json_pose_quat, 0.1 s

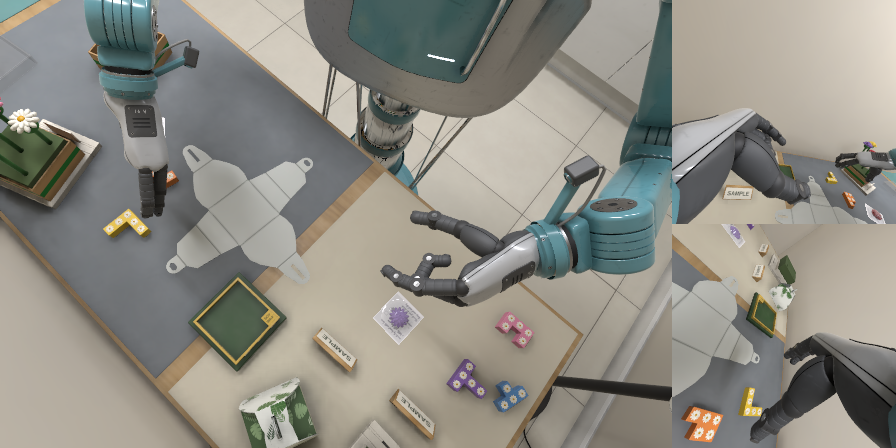R 446 -294 145, 26 -29 -92, 74 67 0, 96, tips 15 -12 123, 21 106 124, 4 106 125. L 431 98 278, -7 -90 -42, -99 13 -9, 44, tips 15 -5 125, 15 -84 125, 6 -43 74. Base. Camera 586 33 705, -32 -5 -94, -39 92 9
{"right": {"position": [0.446, -0.294, 0.145], "rotation": [0.180, 0.400, 0.895, -0.079], "gripper": 0.096, "thumb": [0.015, -0.012, 0.123], "index": [0.021, 0.106, 0.124], "middle": [0.004, 0.106, 0.125]}, "left": {"position": [0.431, 0.098, 0.278], "rotation": [0.375, 0.539, -0.650, 0.383], "gripper": 0.044, "thumb": [0.015, -0.005, 0.125], "index": [0.015, -0.084, 0.125], "middle": [0.006, -0.043, 0.074]}, "base": [0.000, 0.000, 0.000]}

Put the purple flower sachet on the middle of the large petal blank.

{"left": {"position": [0.443, 0.133, 0.236], "rotation": [0.341, 0.563, -0.676, 0.333], "gripper": 0.043, "thumb": [0.015, -0.006, 0.125], "index": [0.015, -0.087, 0.125]}}
